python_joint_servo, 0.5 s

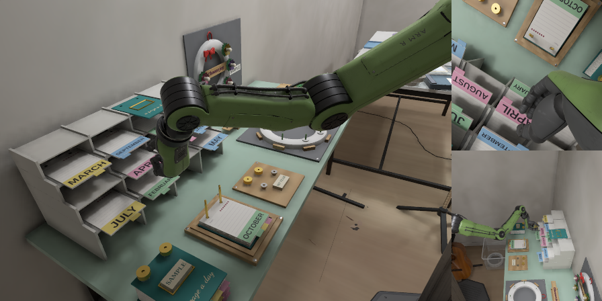R joints 35 37 67 -93 -125, 524 -608 177, 20 -92 -34, -17 31 -93, 16, tips 15 32 124, 24 63 125, 6 62 125, -10 40 66. Torso joints 756. Base. Camera 727 -76 518, -51 -68 -53, -78 63 -5
arm.servo_j([0.611, 0.650, 1.173, -1.620, -2.186])
arm.gripper.move(0.016)
arm.move_thumb(0.015, 0.032, 0.124)
arm.move_index(0.024, 0.063, 0.125)
arm.move_middle(0.006, 0.062, 0.125)
arm.move_ring(-0.010, 0.040, 0.066)
torso.move(0.756)
base.move(0.000, 0.000, 0.000)

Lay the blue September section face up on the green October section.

arm.servo_j([0.865, 0.688, 0.674, -1.309, -2.342])
arm.move_thumb(0.015, 0.031, 0.125)
arm.move_middle(0.006, 0.063, 0.125)
arm.move_ring(-0.010, 0.040, 0.065)
